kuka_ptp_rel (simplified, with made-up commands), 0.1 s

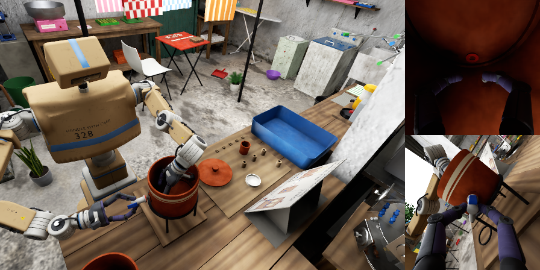R joints 79 35 -109 85 27 27 -130, 504 -17 179, 23 97 7, 54 -7 -84, 14, tips 0 -15 145, 0 15 146. L joints 98 -4 -140 6 49 105 31, 508 83 179, -24 -43 -87, 87 -49 0, 33, tips 0 25 130, 0 -25 131. Torso joints 415. Base. Camera 970 -132 907, -57 50 -65, 60 79 9

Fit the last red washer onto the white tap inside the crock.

R: PTP_REL {A1 -0.19, A2 -0.08, A3 -0.01, A4 -0.19, A5 0.09, A6 0.10, A7 -0.06}
R: GRIP(0.0)
L: PTP_REL {A1 0.11, A2 0.19, A3 -1.17, A4 0.83, A5 -1.01, A6 -1.27, A7 -1.27}
L: GRIP(33.6)
SET_torso({t1 1.2})
